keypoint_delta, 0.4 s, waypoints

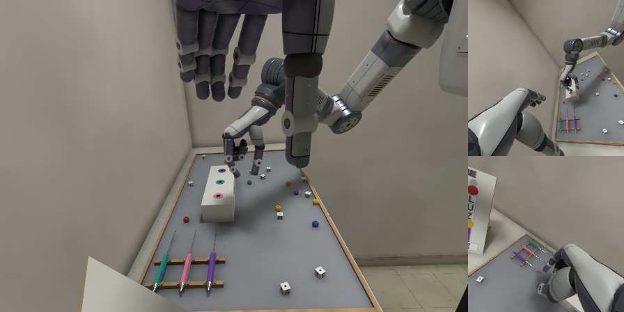R 9 227 453, 3 96 -28, -98 -2 -18, 12, tips 15 27 125, 15 66 125, 6 44 74, -10 40 66, -22 39 60. L 16 45 198, -11 97 23, 39 26 -88, 96, tips 15 12 123, 21 -106 124, 4 -106 125, -13 -107 122, -28 -104 102. Base. Camera 408, -3 39 92, 100 7 0

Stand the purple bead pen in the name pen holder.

R451635449450463414442446425t500500500i500501500m500500500r500501499l500500500 L500500500 B500500500
